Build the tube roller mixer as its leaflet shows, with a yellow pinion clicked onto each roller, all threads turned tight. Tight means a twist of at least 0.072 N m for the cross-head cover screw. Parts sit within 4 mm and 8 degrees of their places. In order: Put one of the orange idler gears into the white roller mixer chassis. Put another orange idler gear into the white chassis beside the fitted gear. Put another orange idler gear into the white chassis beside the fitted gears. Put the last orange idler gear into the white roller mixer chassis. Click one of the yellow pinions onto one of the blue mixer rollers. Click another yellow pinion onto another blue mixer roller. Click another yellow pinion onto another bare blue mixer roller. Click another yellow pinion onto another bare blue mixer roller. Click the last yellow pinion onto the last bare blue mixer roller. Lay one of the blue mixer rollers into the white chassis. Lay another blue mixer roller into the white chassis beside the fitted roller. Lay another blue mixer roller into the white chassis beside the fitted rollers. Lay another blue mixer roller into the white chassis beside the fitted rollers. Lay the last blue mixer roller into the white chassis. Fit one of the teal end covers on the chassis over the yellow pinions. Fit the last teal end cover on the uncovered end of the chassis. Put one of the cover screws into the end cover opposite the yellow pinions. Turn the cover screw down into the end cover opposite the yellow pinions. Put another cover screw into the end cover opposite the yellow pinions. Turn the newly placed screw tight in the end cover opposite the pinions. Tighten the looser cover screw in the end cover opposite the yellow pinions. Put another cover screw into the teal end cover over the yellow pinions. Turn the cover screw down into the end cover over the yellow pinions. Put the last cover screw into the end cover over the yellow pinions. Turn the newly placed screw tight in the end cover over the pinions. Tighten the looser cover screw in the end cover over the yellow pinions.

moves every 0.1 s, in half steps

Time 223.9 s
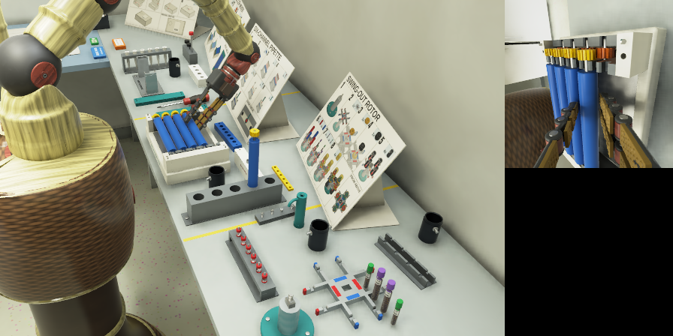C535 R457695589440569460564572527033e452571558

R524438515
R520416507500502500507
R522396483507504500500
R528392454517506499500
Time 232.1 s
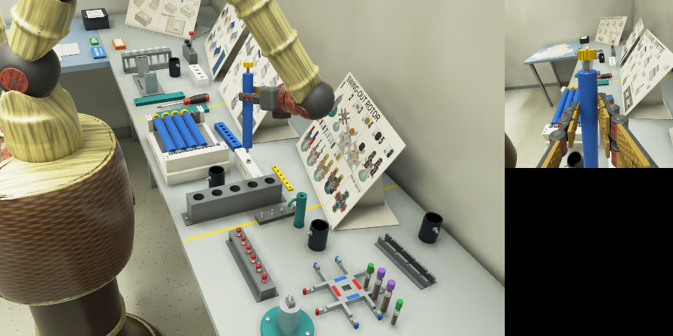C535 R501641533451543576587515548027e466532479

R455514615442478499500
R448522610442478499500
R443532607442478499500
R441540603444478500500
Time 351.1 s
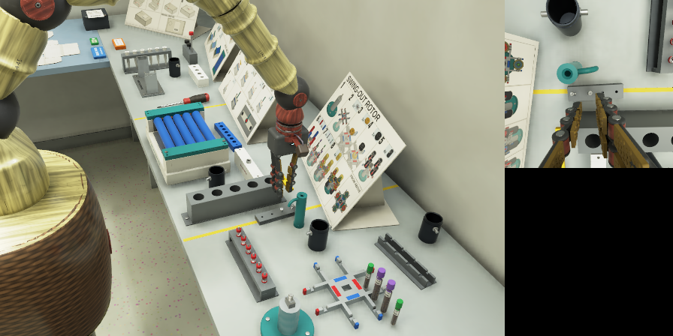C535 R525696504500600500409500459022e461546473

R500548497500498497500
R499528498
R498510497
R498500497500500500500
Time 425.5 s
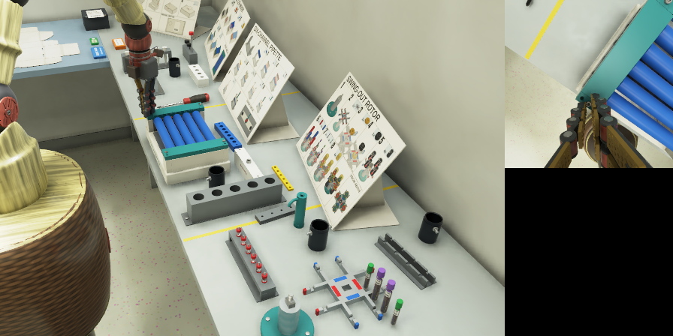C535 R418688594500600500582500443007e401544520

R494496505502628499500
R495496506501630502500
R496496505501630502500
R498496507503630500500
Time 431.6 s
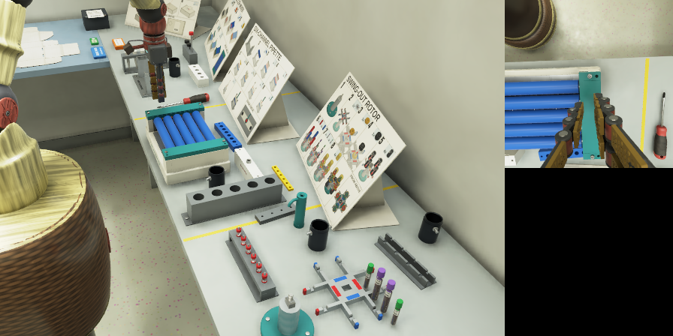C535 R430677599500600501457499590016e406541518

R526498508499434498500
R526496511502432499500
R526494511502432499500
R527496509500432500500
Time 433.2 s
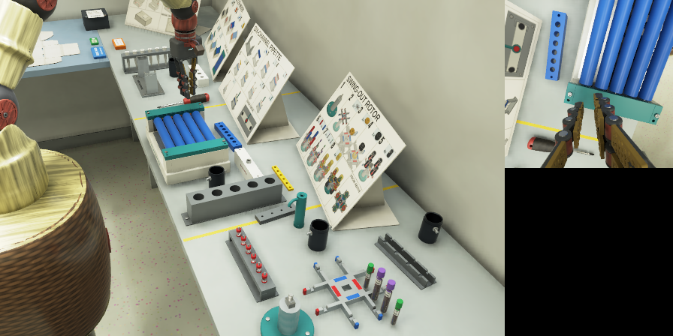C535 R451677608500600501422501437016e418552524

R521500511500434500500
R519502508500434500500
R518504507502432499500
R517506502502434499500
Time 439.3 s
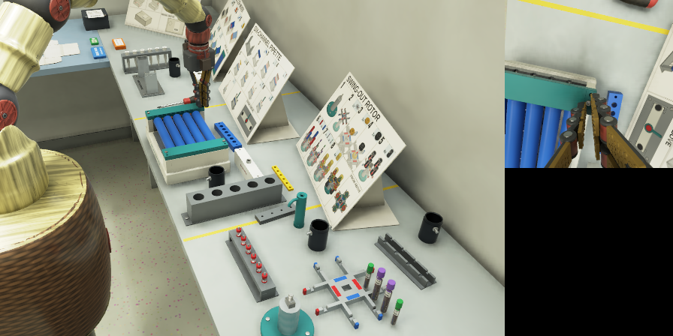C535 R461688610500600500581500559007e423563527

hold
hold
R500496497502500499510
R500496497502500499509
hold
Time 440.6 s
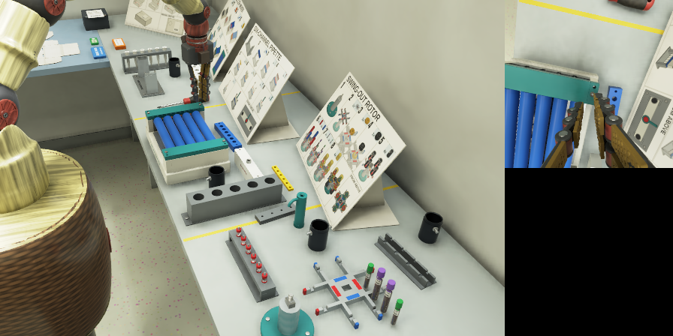C535 R460681608501600500581499559016e422556524

R477466401500490500500
R471486376498490501500
R470494369498488501500
R469496370498488501500
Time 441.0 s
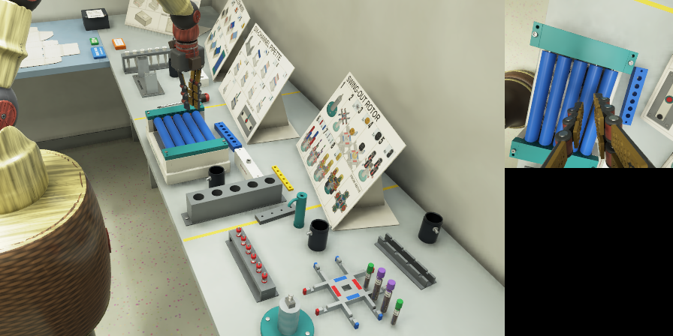C535 R454677583501600501575499566016e419540512

R469498370498490501500
R469498370498490501500
R469496370498490501500
R469498375497490500500
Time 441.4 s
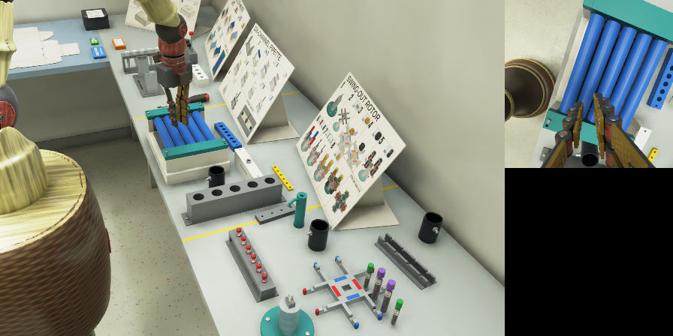C535 R448677558500600501571499571016e416528499

R471500383497490500500
R475508401498490501500
R480518422498492501500
R488522449498494501500
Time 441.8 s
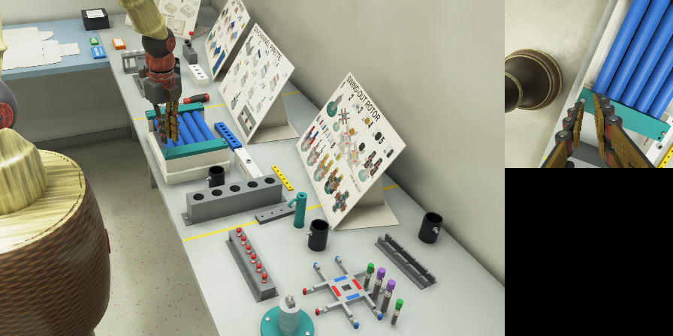C535 R444680540500600501566499575016e414523490

R493522475
R497514492
hold
hold
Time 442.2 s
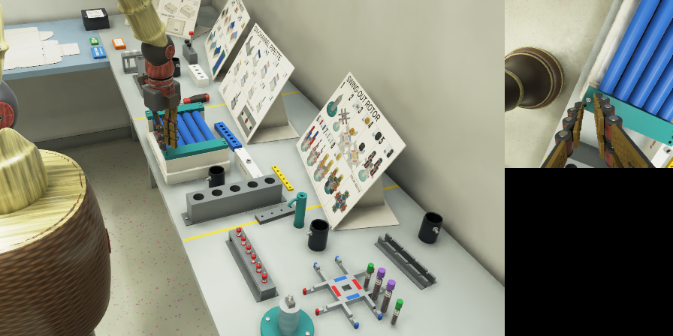C535 R443683538500600500565500576016e415524490

hold
hold
R500510497
R500522497
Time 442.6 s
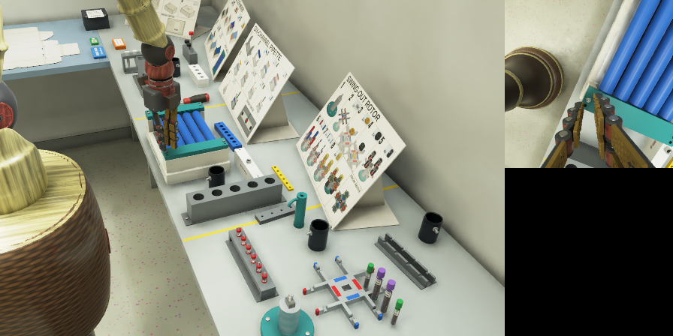C535 R443684538500600500565500576016e415524490

R499526496
R499518498
hold
hold
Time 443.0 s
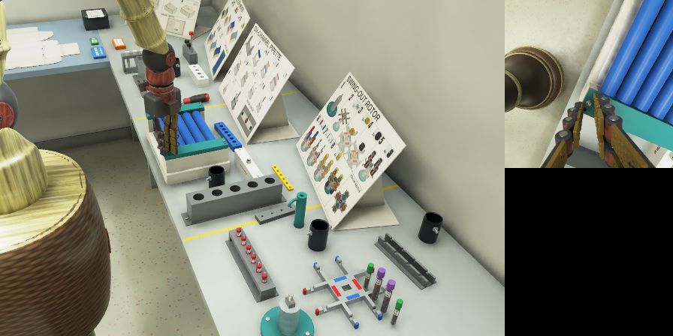C535 R443688538500600500565500576016e416527493

hold
R498498497500498500484
hold
hold
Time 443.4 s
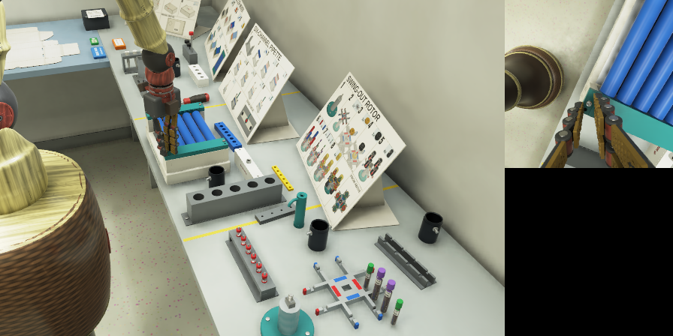C535 R443688538500600500565500576016e416527493

hold
hold
hold
hold
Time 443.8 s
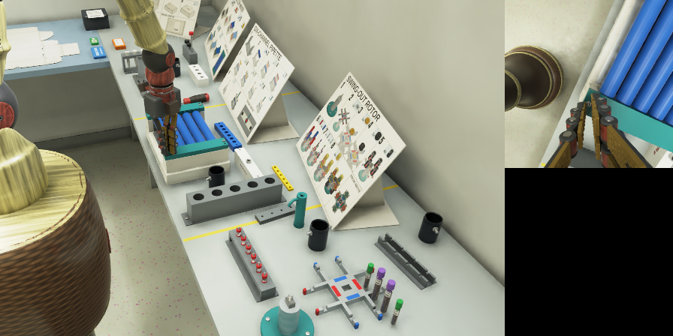C535 R443688538500600500565500576008e416527493

hold
hold
hold
hold
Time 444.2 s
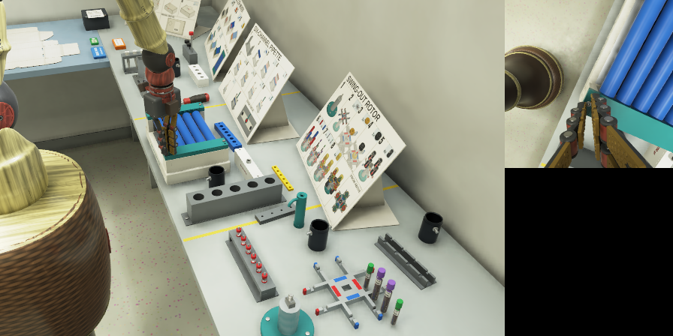C535 R443688538500600500565500576007e416527493

hold
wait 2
R498498497500520500500
R498498497500540500500
R498498497500552500500
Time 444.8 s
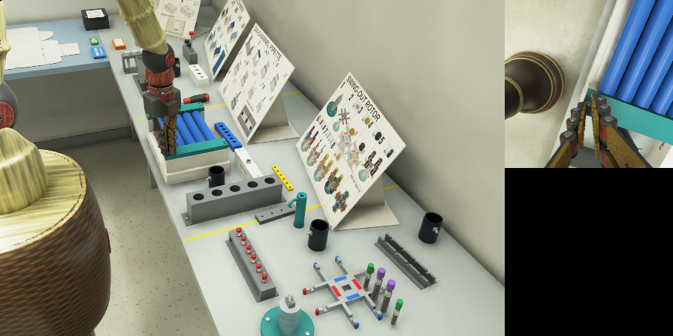C535 R443688538500600500574499568007e416527493

R498498497500548500500
R499498496500532500500
hold
hold
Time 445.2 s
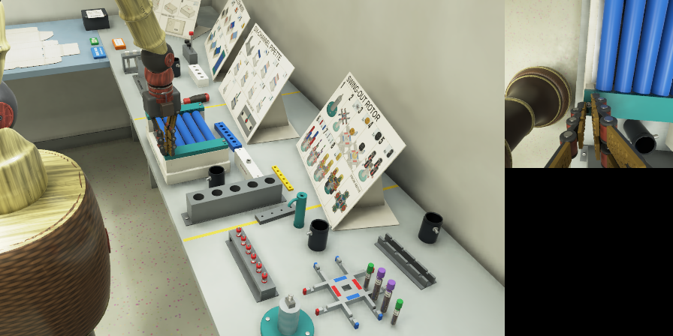C535 R443688538500600501587500549007e416527493

hold
R500496497500500500500
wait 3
R500496497500500500510
R500496497500500500508
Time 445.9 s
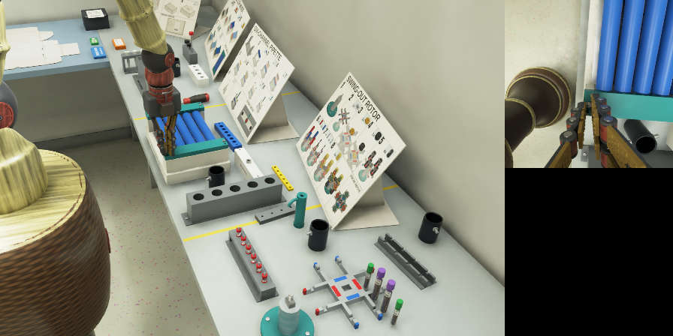C535 R443688538500600501587500548007e416527493

hold
hold
hold
hold
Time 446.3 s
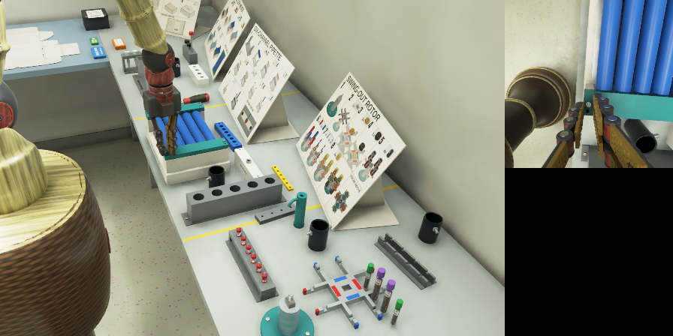C535 R443688538500600501588500548015e416527493

R499492498
R498478497499498498500
R500456497500498497540
R500430497502498499540
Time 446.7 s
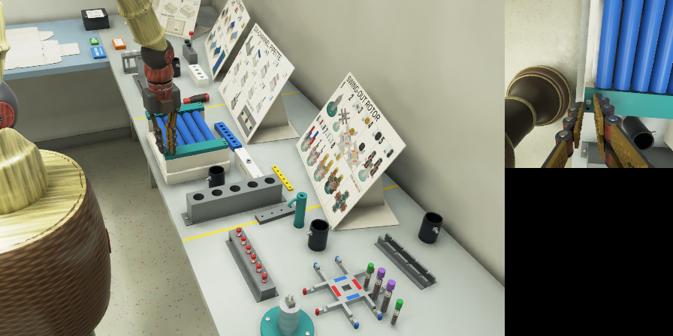C535 R443684538500600500587500549015e415525491

R500408497500500500540
R498396497498500501540
R499398498498500501540
R499414498500500500540
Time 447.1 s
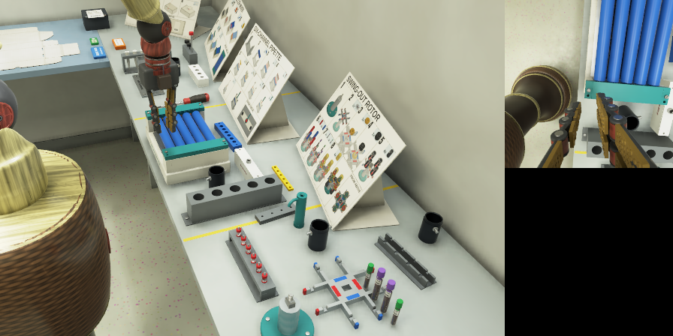C535 R443666538500600500587499549028e409514481

R500434500
R498456497
R499472498
hold
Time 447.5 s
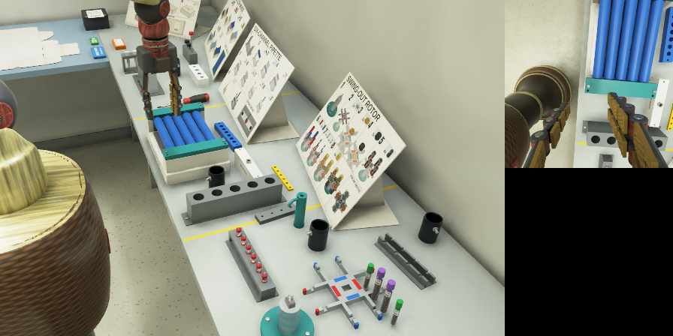C535 R443656538501600501587499549061e406510475

hold
hold
R499496496
hold
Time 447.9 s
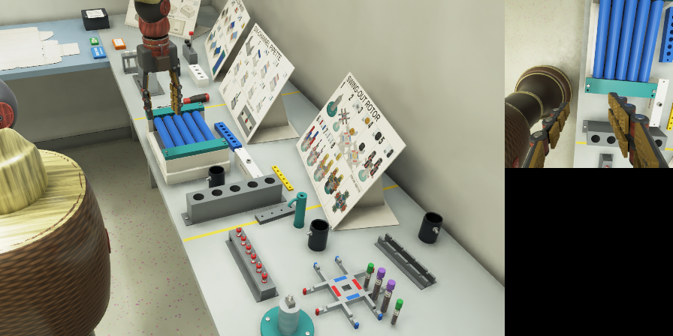C535 R443656538501600500587499549060e406510475

hold
hold
hold
hold
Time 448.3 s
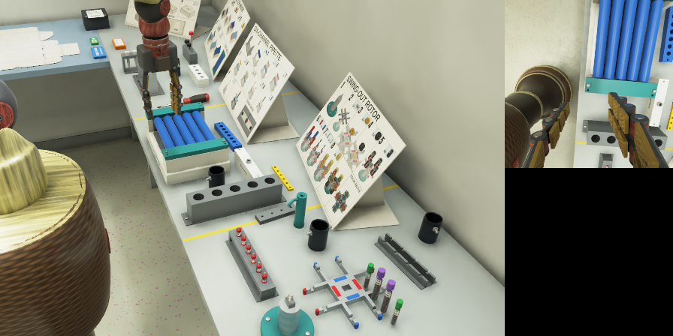C535 R443656538501600500587499549060e406510475

hold
hold
hold
hold
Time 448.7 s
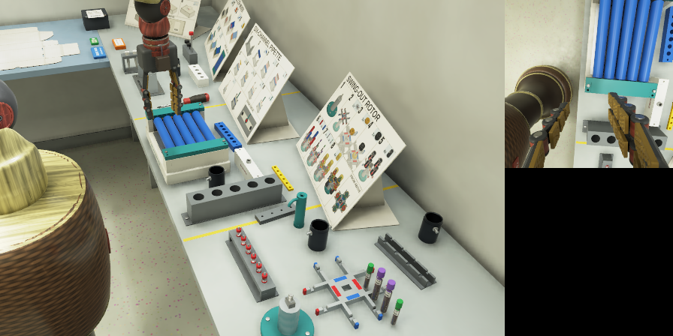C535 R443656538501600500587499549060e406510475

done
